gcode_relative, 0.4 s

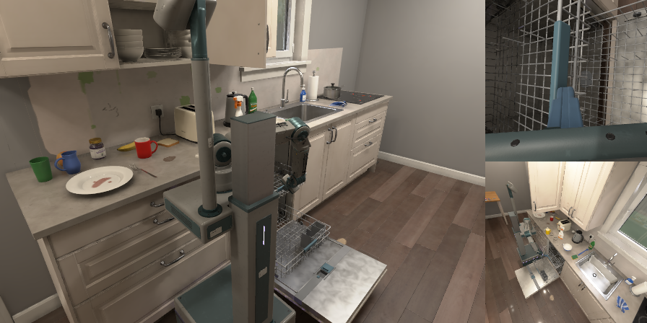R 174 -570 650, 66 -33 -68, -75 -19 -64, 0. Base. Camera -805 620 1508, 69 -60 -40, -66 -75 -1

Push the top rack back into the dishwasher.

G91 G1 X92.5 Y5.8 Z0.0
